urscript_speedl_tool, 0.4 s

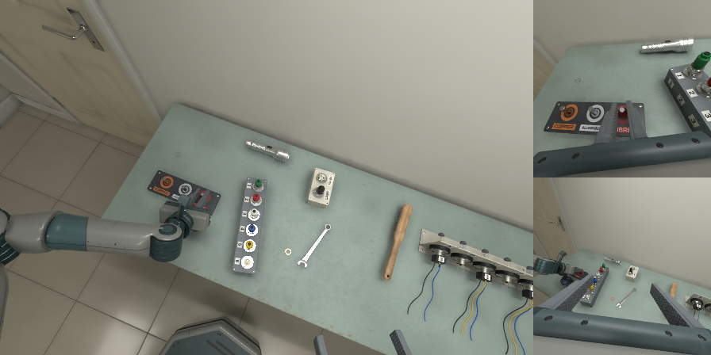R 180 487 -106, -7 50 86, 99 10 3, 128. L -167 812 247, 13 72 68, 98 0 -20, 19. Base. Camera 1656, 5 93 35, 100 -5 0

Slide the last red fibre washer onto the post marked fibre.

speedl(in_tool([0.000, 0.000, 0.000, 0.00, 0.00, 0.00]), a=5) # right
rq_move(0) # right
speedl(in_tool([-0.017, 0.001, 0.020, 0.00, -0.01, 0.00]), a=5) # left
rq_move(191) # left
set_base([0.000, 0.000, 0.000])
